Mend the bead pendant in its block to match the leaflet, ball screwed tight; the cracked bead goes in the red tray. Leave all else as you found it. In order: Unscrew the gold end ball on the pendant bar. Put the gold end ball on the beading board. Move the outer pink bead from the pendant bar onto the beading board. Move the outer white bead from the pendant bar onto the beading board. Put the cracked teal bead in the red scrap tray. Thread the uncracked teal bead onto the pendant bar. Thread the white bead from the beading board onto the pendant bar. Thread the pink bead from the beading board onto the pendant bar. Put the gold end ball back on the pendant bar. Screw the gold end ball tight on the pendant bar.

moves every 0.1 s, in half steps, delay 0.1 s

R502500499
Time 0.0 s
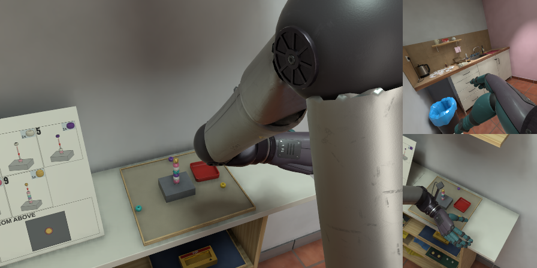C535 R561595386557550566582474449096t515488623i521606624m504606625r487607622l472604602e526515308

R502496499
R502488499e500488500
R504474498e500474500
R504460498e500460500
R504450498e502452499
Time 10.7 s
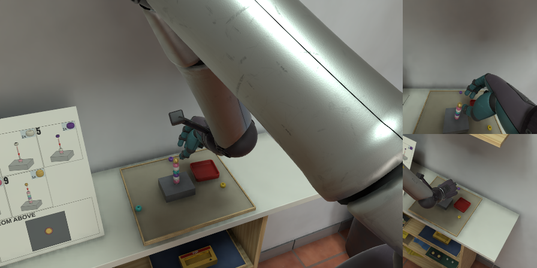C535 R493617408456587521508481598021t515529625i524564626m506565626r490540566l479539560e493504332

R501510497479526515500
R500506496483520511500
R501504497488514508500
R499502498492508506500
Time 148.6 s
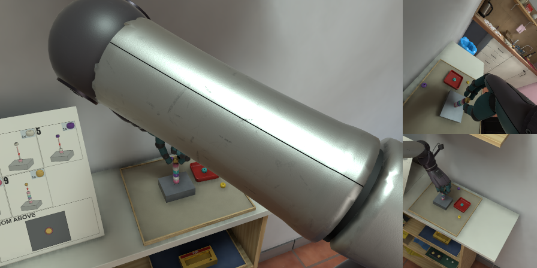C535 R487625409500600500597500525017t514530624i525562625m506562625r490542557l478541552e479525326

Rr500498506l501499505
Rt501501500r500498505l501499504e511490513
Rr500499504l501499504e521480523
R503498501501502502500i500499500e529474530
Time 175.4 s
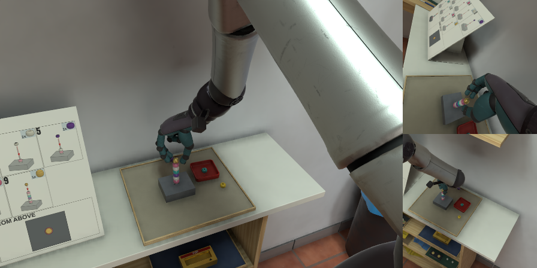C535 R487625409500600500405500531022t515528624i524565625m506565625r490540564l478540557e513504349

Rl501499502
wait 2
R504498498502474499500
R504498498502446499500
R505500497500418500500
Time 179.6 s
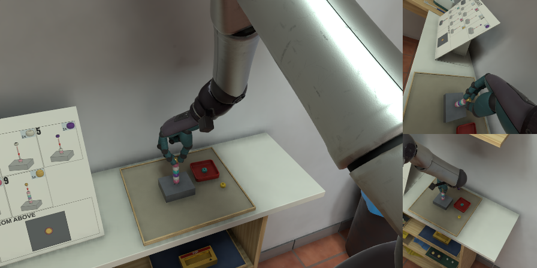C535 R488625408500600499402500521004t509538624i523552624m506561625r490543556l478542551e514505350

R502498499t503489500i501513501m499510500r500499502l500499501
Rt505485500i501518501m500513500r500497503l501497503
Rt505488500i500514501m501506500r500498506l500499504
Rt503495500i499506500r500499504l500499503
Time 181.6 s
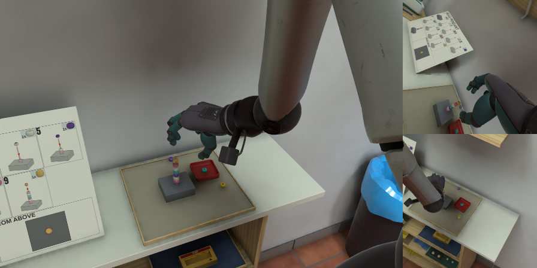C535 R497602391479591536416464541052t515513624i524580625m506580625r490540566l479539559e525482336

R513486480513510509500
R506494490
hold
hold
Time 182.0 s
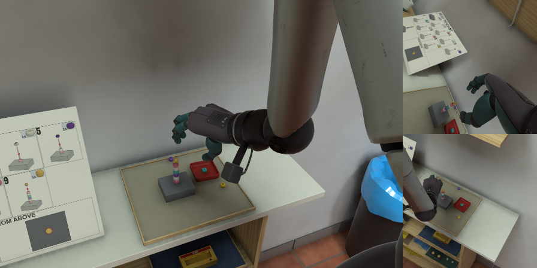C535 R499600388477586545421456543052t515513624i524580625m506580625r490540566l479539559e525482335

hold
hold
hold
hold
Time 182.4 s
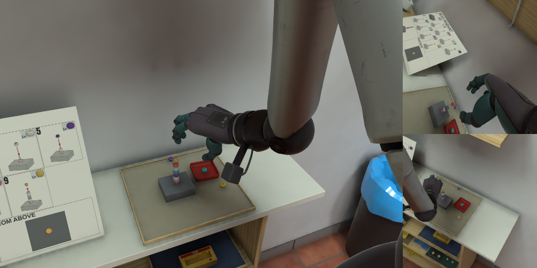C535 R499600388477586545421456543052t515513624i524580625m506580625r490540566l479539559e525482335

hold
hold
hold
hold
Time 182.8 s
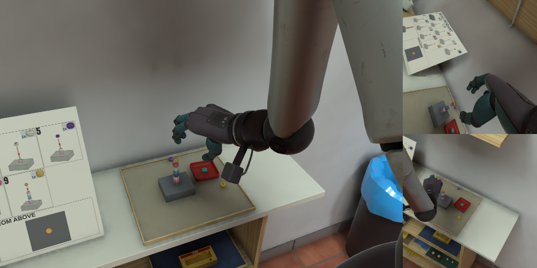C535 R499600388477586544421456543052t515513624i524580625m506580625r490540566l479539559e525482335

done
